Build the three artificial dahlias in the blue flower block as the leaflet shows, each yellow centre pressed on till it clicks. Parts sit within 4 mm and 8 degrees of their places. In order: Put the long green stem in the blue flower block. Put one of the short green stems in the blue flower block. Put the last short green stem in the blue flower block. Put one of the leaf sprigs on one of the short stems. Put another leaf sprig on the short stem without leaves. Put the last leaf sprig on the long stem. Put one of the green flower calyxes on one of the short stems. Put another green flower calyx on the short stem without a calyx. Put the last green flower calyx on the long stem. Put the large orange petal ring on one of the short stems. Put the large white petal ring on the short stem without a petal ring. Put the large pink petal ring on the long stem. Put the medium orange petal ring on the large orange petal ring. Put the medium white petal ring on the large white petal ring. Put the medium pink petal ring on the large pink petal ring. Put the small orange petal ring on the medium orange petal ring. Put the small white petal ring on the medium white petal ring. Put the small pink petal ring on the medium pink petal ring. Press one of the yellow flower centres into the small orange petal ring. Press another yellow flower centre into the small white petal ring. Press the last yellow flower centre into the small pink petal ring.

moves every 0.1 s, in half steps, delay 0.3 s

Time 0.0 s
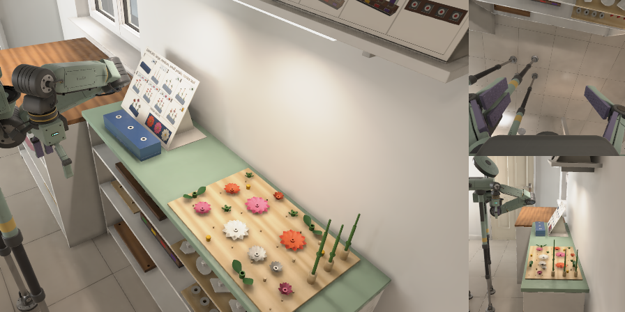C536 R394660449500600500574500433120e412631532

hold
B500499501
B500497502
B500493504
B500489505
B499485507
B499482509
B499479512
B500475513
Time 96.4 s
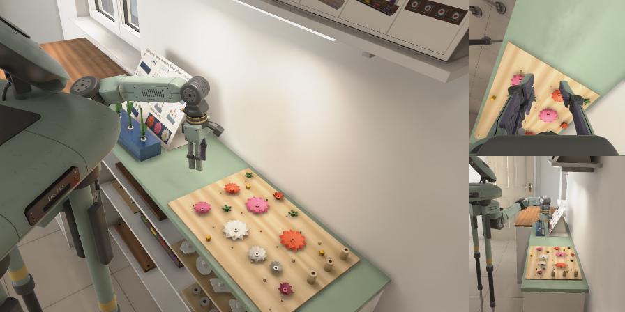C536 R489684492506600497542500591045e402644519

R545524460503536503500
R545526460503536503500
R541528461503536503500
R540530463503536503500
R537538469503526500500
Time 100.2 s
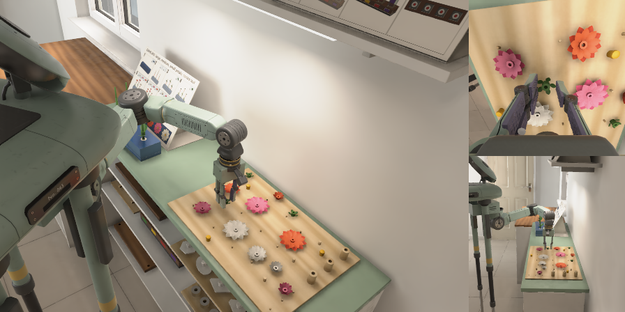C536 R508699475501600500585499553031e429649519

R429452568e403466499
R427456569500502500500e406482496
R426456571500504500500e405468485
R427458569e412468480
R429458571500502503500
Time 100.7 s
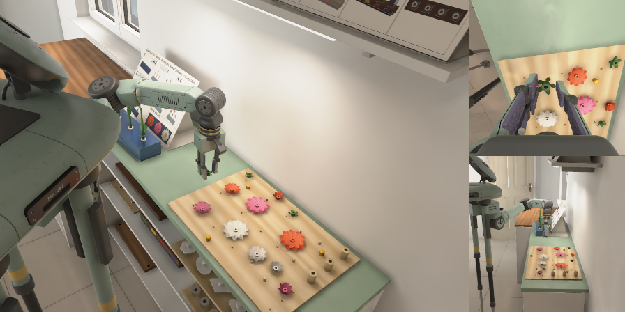C536 R490685492501600500586499551031e405642519

R432460570500502503500
R429458574502502501500e428472470
R429458571500502500500e431470467
R430458569500504500500e444486473
R429460574e453494478
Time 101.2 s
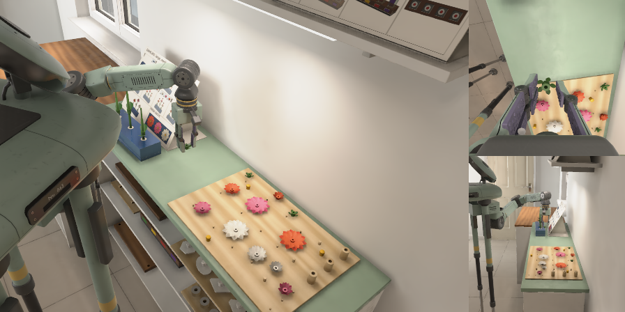C536 R471674511500600500587500548031e383636513

R431460575502502501500e455476469
R433460572502502501500e464470469
R433458572502502501500
R432458573502502501500
R435458573502504501500
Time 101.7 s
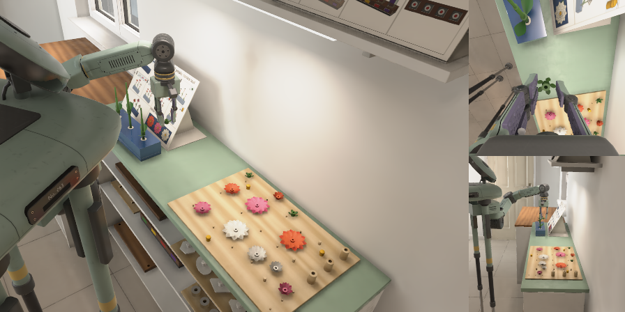C536 R454663529501600500589499546031e372633507

R435458573
R435460573502502501500e499468483
R435462576502502501500e504462483
R432462579502502501500
R435472579502502501500
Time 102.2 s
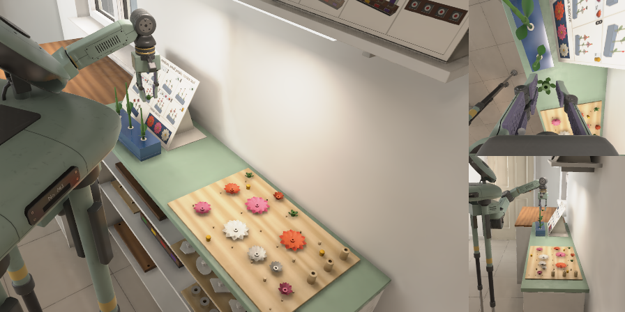C536 R434651550501600499590500544031e367628502

R433482582502502501500
R429498579502504501500
R427514579
R429534574504502501500
R433546566504502501500
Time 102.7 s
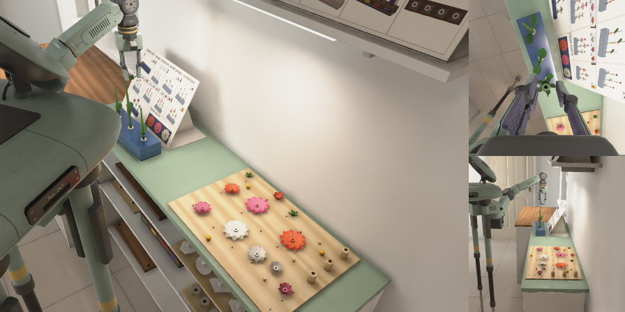C536 R415644571501600499591499541031e372625504

R442554553502502501500
R458556540
R479546524
R494530510
R499514504
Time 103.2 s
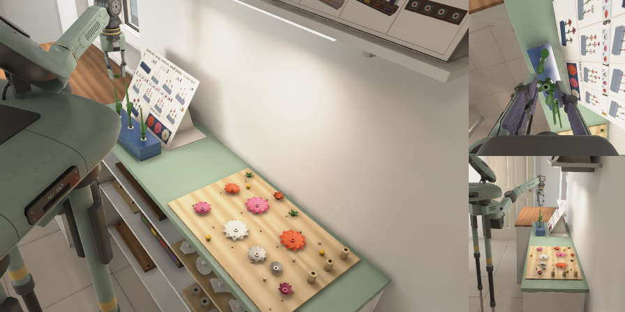C536 R398656587501600499592499540031e374631508

R499506502
hold
hold
R501500498
R500504497
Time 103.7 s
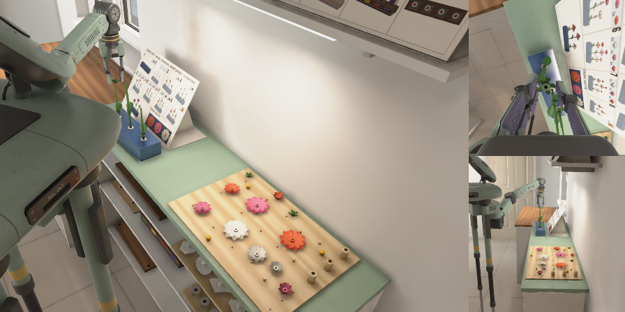C536 R397660588501600500592499540031e373633508

R498506493
R497506492
R497506492
R497508492
R500510494
R501510498
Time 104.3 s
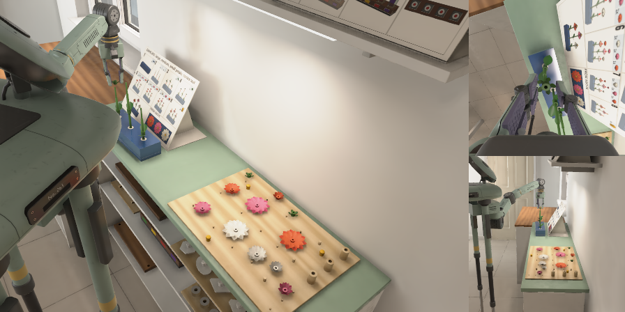C536 R397661587501600500592499540031e370634507

R500510500
R500512500
R500512500
R500512500
R500510500
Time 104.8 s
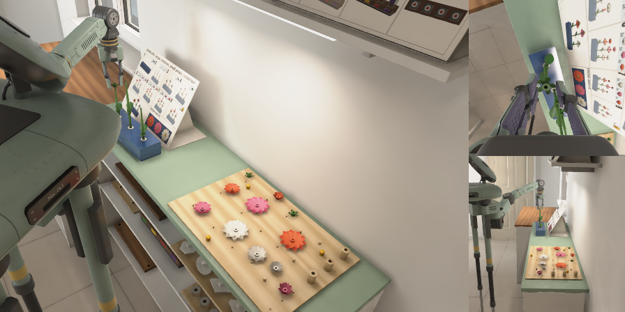C536 R396664586501600500592499540031e368635506

R500512500
R500512500
R500512500
R500510500
R500510500
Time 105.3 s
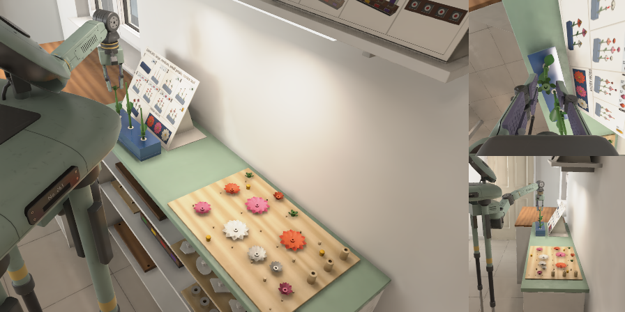C536 R396667586501600500592499540031e366637506

R500510500
R500512500
R500512500
R500512500
R499512502
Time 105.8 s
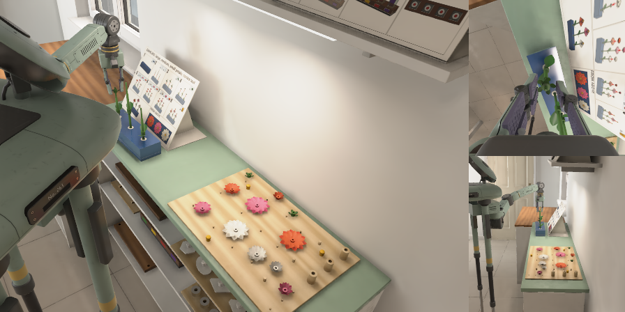C536 R396670586501600500592499540031e365638506

R499512502
R500510500
R498510499
R498510499
R500510500
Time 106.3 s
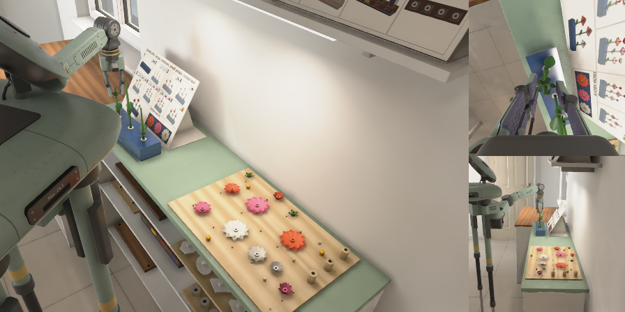C536 R396673586501600500592499540031e364640506

hold
hold
hold
hold
hold
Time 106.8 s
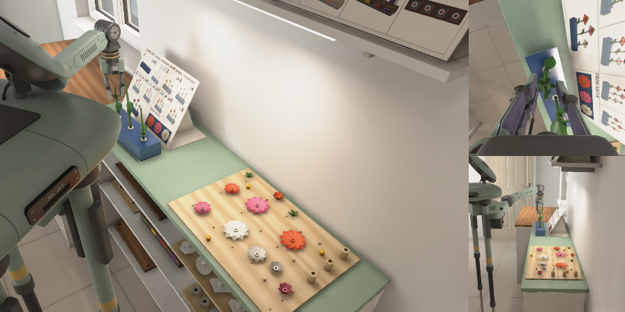C536 R396675586501600500592499540031e364641506

hold
hold
hold
R500500500500500500514
R502500501500500500513
hold
R500500500
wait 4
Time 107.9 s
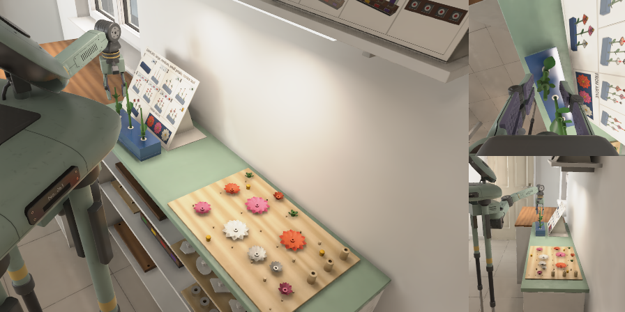C536 R396675586501600500592499540045e364641506

R500482500
R502462501
R510438498500502500500
R522426495500504500500
R553434490502508501500
R581456485502512501500
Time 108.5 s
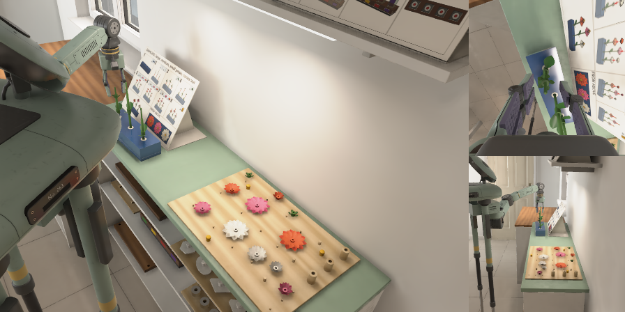C536 R397670586501600500592499540045e365639506

R598478481500514500500
R602490477501516498500
R602500467501516498500
R599506458500516500500
R594512452500514500500
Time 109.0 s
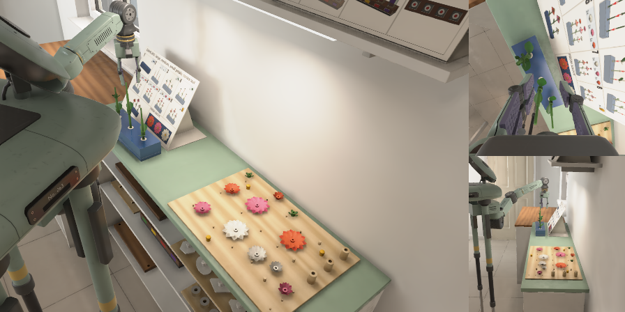C536 R418657582501600501596499529045e376631509

R592520445501514498500
R586528442501514498500
R583536440500514497500
R582540438498514499500
R580542440498512499500
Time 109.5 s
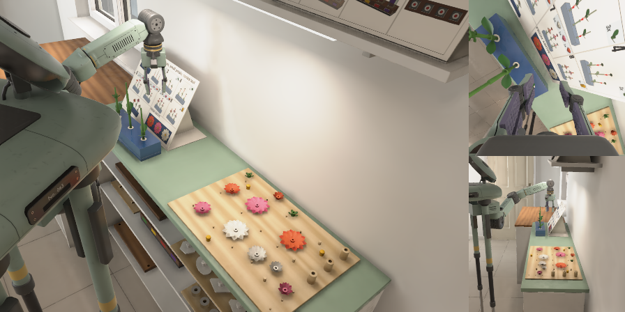C536 R441660570501600502599499517045e380632510

R581540443501512498500
R584540443501512498500
R585538444498512499500
R585534447498512499500
R590532448500512497500
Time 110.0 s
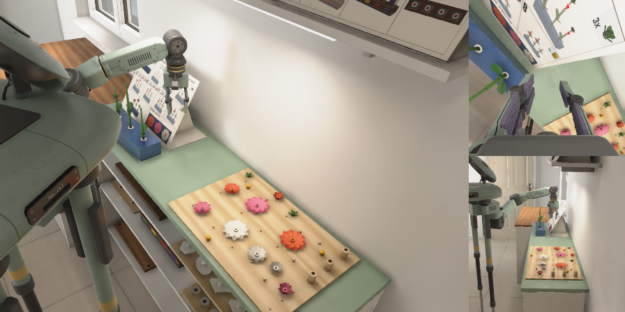C536 R466672552502600503600498504045e386636514

R588530449501512498500
R591532449500514500500
R591532452500514500500
R593530453501512498500
R591530452500512497500
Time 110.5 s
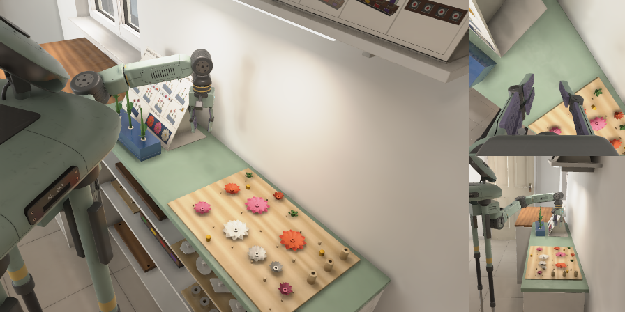C536 R490681538502600503600498492045e402639518

R589532452500514497500
R591534452501514498500
R590538453501514498500
R586542455501512498500
R570548465501508498500
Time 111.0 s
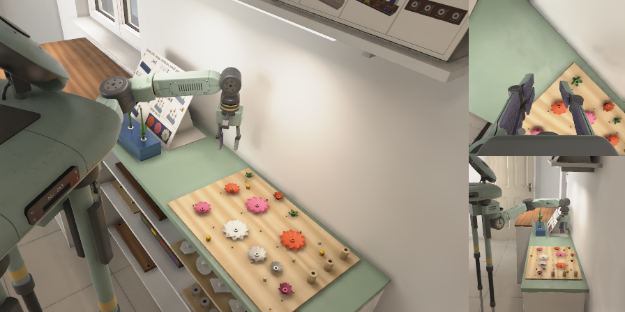C536 R514690525503600503598498480045e424643518

R552552473
R527544487500502497500
R510530495
R501514498
hold
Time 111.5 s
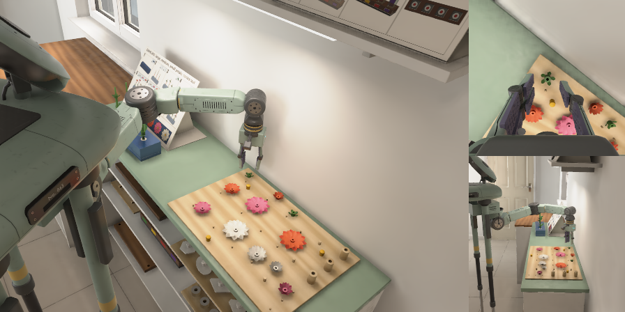C536 R531702516503600503596498473045e439649516

hold
hold
R497512500
R497524500
R497528500
R498526499
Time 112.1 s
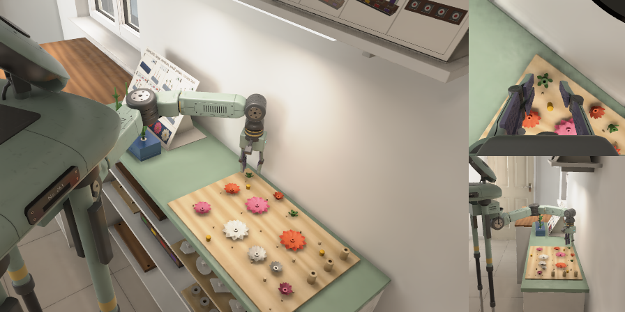C536 R531704516504600503596497473045e439650516

R500518500
R500510500
R500504500
hold
R500500500502500501483
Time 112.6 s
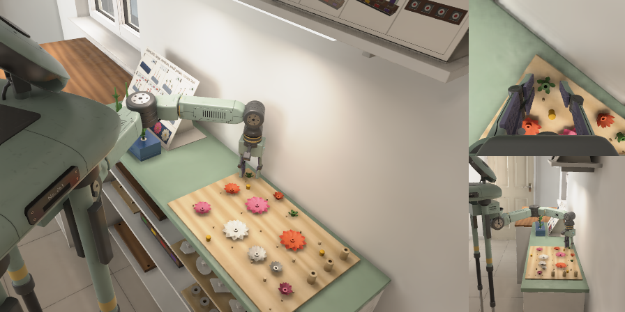C536 R531710516504600503596497473045e438653517

hold
hold
hold
hold
hold
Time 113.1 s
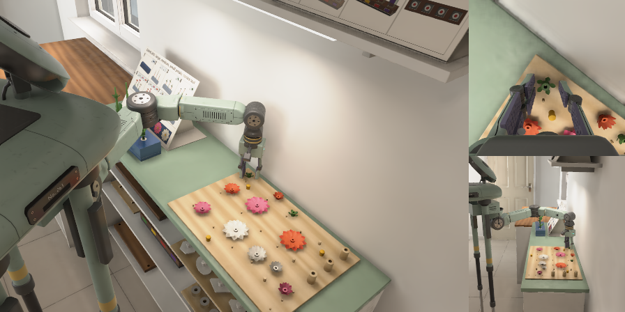C536 R531710516503600503596498473034e438652517

hold
R500500500500500500495
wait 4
R500480500
R496458502
R478438507500496500500
R456430518499490502500
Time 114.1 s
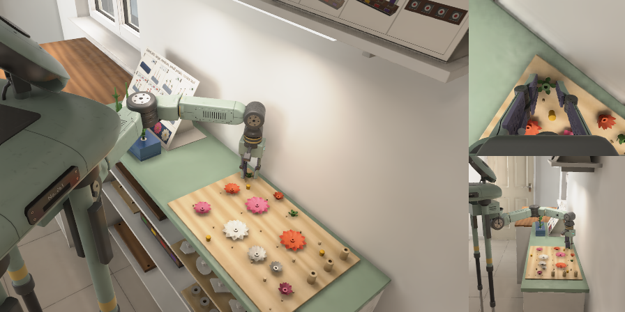C536 R531710516503600503596498473031e438652517

R431432525497484500500
R413442531500482500500
R405450534500480500500
R405454534499480502500
R401456536497480503500
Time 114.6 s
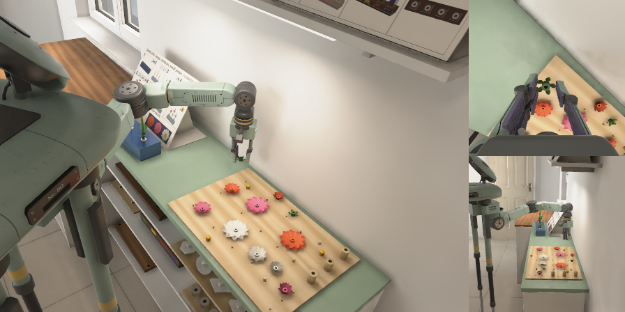C536 R517692521504600504598497483031e425643518

R402458534499482502500
R399456535499482502500
R400456533499482502500
R401456536499480502500
R399456535499480502500
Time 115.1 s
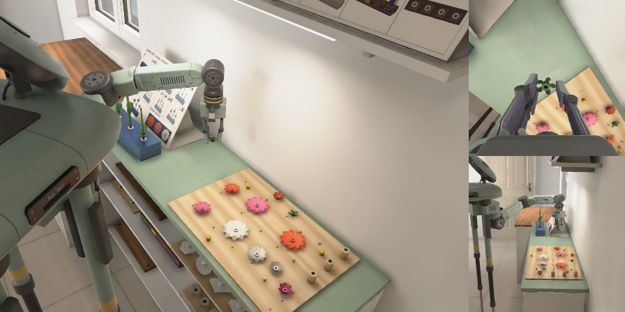C536 R493681530503600504600497499031e405638518

R400456533499480502500
R399456535502480501500
R399458535502482501500
R402458532499482502500
R398458533499480502500
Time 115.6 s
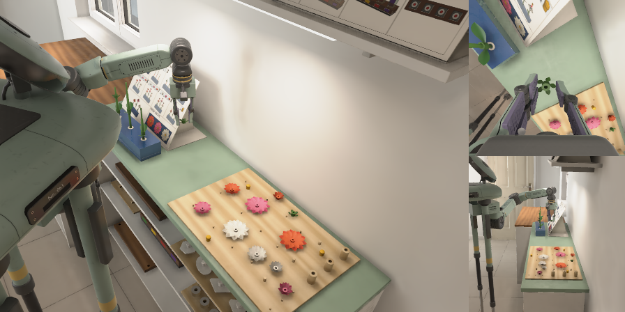C536 R463668540502600504598497519031e379633511

R400464533499480502500
R407476531500482500500
R421490525502484501500
R449506517
R478516507
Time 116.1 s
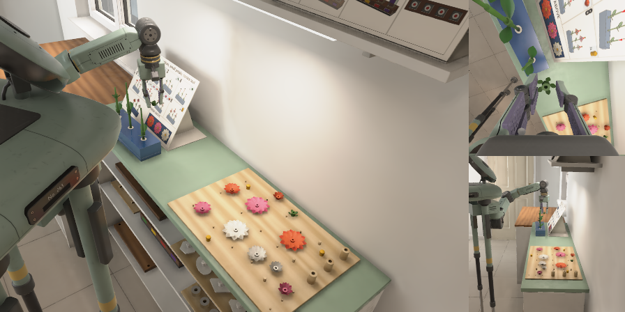C536 R437658548502600504593497535031e364631503

R496516502499500502500
hold
hold
hold
R498502499
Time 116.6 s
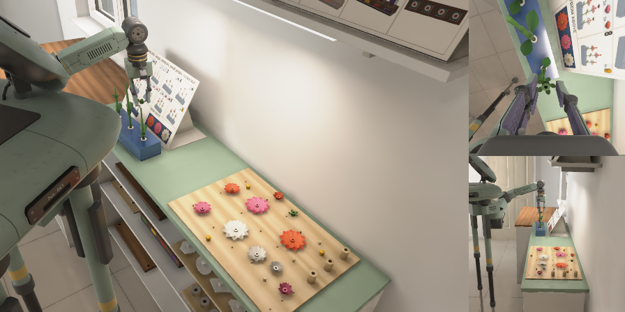C536 R430660550501600504592498539031e360633501

R498504496
R498506493
R498506490e491494489
R497508492e489492488
R498508496e493488489
R500510500e495490490
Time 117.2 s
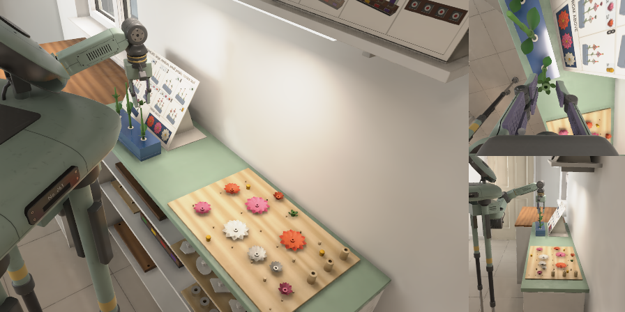C536 R430661549501600504592498539031e359632499

R500510500e497496495
R500510500
R500512500
R500512500
R500510500
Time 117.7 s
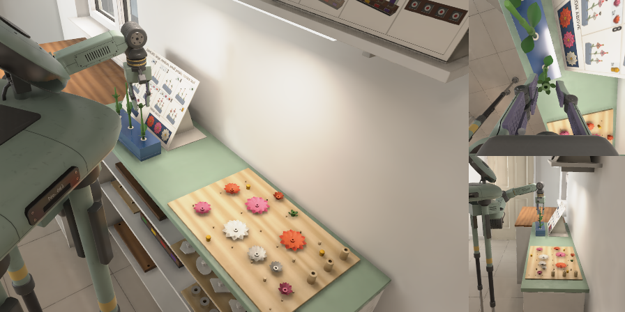C536 R429664548501600504592498539031e358631498

R500510500
R500510500
R500510500
R500510500
R500512500
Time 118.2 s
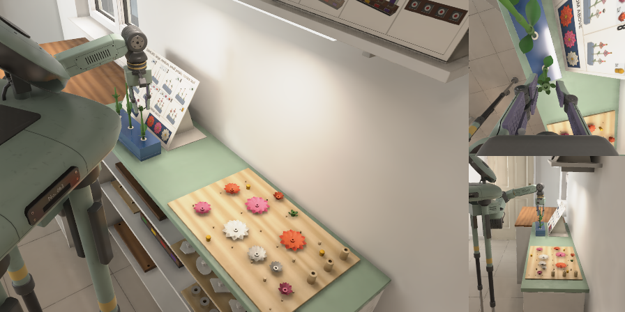C536 R429667548501600504592498539031e357632498

R500512500
R500510500
R500510500
R500510500
R500510500
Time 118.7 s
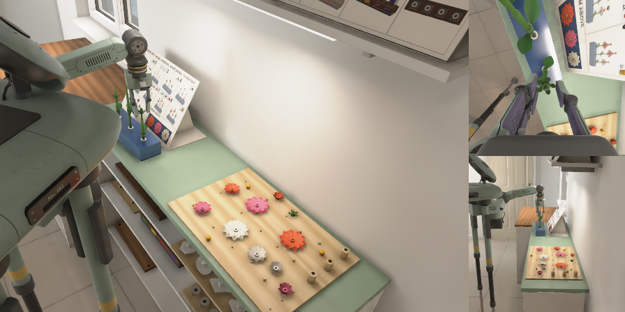C536 R429669548501600504592498539031e357634498

R500510500
R500510500
R500512500
R500512500
R500510500
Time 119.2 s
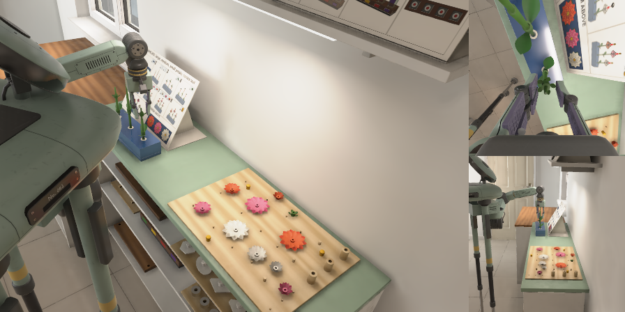C536 R429672548501600504592498539031e356635498

R500510500
R500508500
R500504500
R500502500
hold
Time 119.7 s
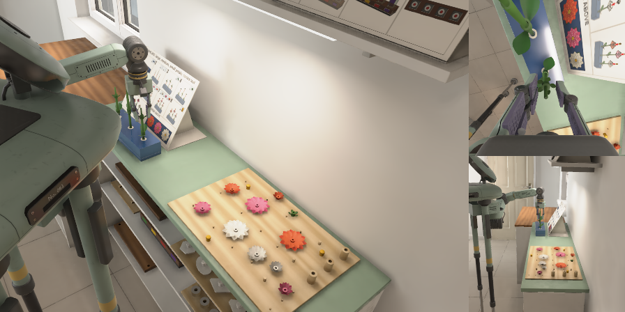C536 R429675548501600504592498539031e355636498

hold
R500502500500500500514
hold
hold
hold
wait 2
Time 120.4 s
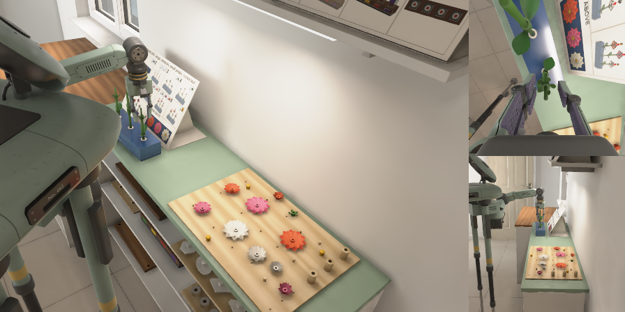C536 R429675548501600504592498539045e355637498

R500482500
R501460498
R506438490500502500500
R517430477500506500500
R543446463500514500500
R569470451500522500500
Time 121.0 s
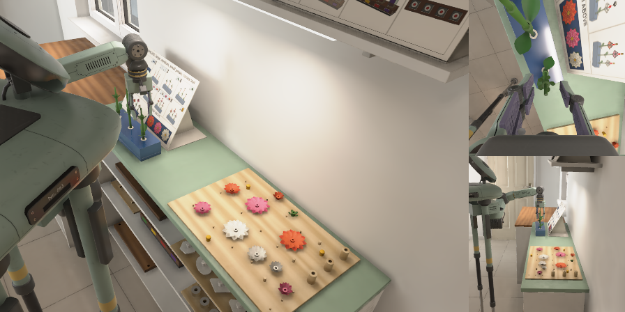C536 R430670548501600504592498539046e357633498

R587494448499524502500
R595510447499524502500
R597518449500524500500
R595520447498524499500
R591520446498522499500e562492526
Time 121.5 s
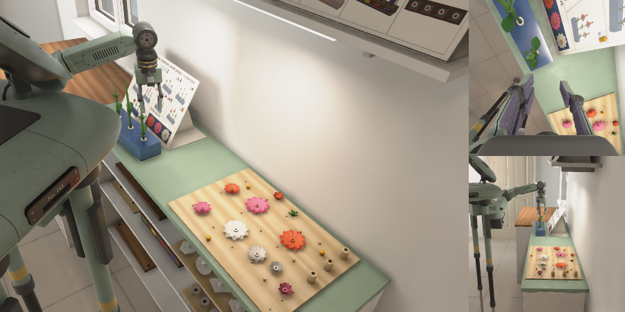C536 R443660538501600504597498526045e364628501

R592520448500522500500
R592522448500522500500
R594526449498522499500
R593526450498522499500
R595526450500522497500
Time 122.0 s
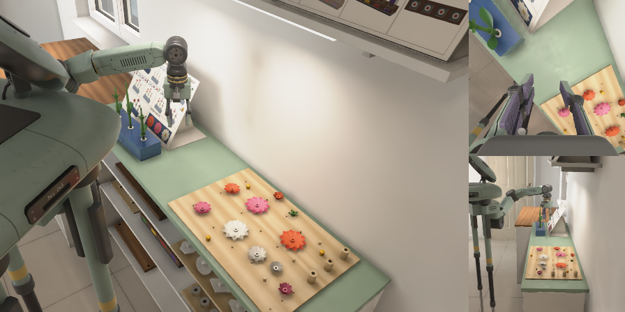C536 R468665524501600504600499505045e381626509

R593528450501522498500
R593528450500522500500
R594526452498522499500
R595528450500522497500
R594530449501522498500
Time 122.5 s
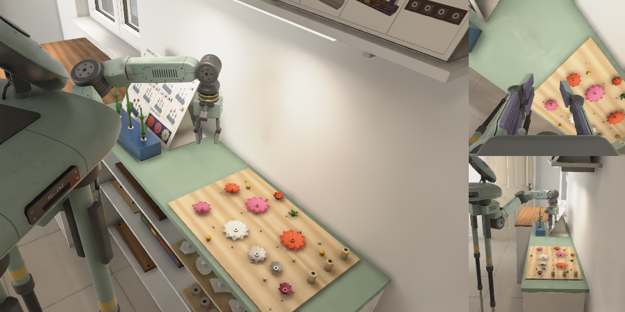C536 R496673509501600503598499482045e410628514

R594530449501522498500
R594530449501524498500
R591530452500522500500
R593530450500522500500
R593530450500522497500
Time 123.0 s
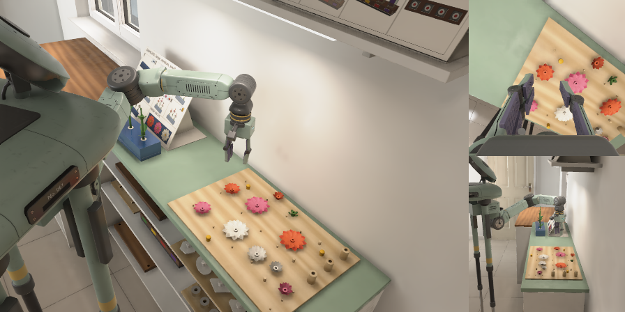C536 R522681495502600502592499462045e436632512

R593532450500522497500
R590532453501522498500
R593536450501524498500
R590538451501524498500
R574544460501516498500
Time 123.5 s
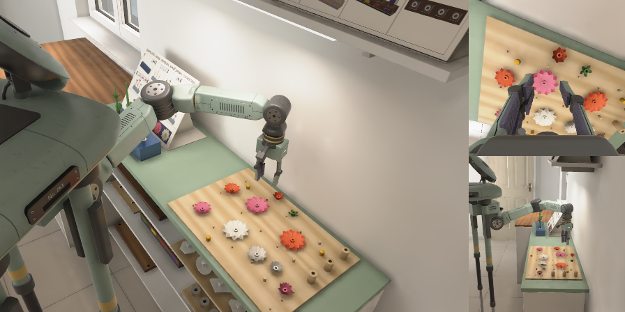C536 R546689481501600501583500444045e461639501

R557548470500508497500
R531542485500504497500
R511528496
R500514503
R500504503
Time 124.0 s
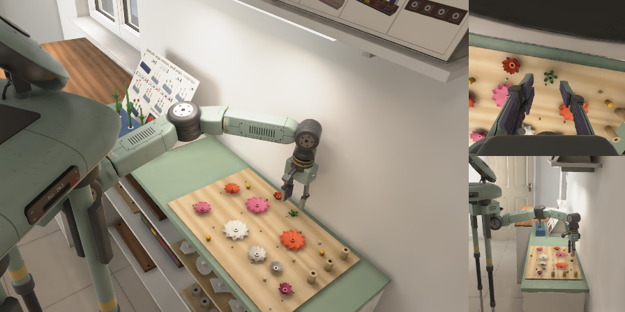C536 R566701470501600501573500432045e477647489

hold
hold
R496502499500498500500
R493506496
R494514498
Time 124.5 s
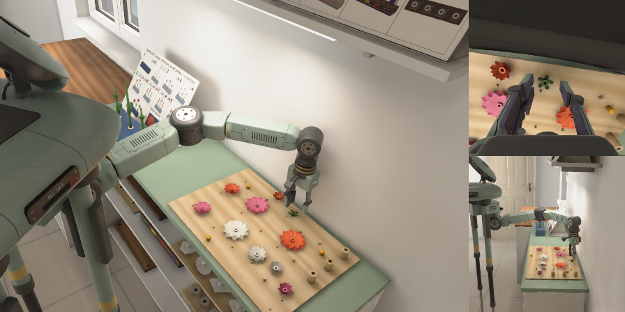C536 R567704470502600502573499431045e477648489

R498520499
R500524500
R500526497
R498520499
R500510500
